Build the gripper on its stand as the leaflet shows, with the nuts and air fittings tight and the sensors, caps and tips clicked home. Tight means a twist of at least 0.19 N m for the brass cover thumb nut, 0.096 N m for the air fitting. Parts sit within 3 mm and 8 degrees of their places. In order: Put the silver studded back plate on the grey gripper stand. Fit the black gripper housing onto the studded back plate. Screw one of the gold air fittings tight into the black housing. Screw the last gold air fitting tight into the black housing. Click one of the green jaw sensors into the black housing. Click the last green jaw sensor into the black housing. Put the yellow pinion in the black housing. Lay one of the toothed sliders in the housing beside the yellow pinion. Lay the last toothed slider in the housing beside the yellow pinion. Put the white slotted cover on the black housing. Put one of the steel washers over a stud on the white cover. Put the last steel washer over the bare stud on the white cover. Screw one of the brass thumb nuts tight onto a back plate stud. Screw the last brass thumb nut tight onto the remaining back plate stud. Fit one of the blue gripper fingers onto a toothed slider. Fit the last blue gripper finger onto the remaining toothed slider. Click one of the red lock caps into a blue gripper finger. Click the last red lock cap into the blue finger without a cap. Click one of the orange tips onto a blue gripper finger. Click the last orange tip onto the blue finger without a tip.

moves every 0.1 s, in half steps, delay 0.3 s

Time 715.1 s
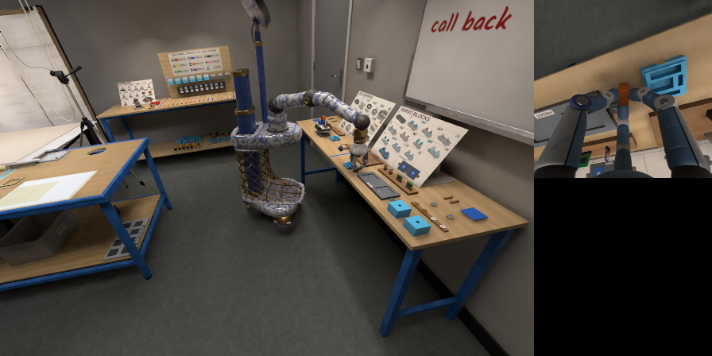C532 R605667517500600500563500578015t500486647i513509647m486508646e556583579

R496428540500498500500
R491434573500496500500i490491494
R489450605501494502500t500510495i488490493m511494494
R488464625501492502500t500511495i487490492m512493494
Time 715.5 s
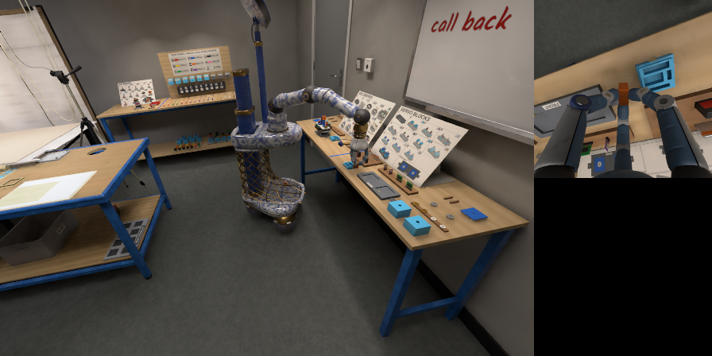C532 R604658519500600500563500578015t500486647i513508647m486508646e555576581

R486474633502492503500t500512494i486489491m512493493
R484476634502492503500
R486478633502492503500
R486478633504492502500m511493494
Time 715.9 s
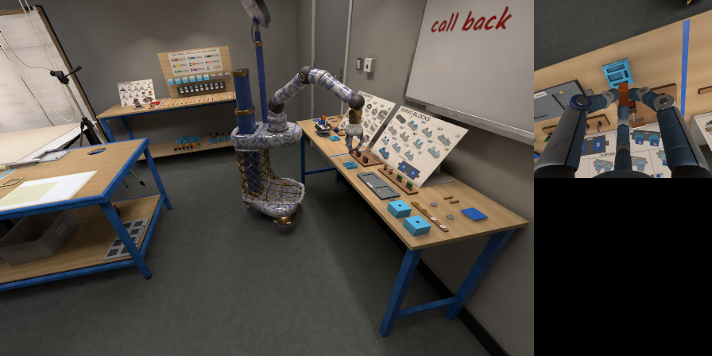C532 R603647540501600499560500580014t500486647i513508647m487508646e550552595

R486478633504492502500
R486476633501494502500
R486478633501494502500
R486478633504492502500
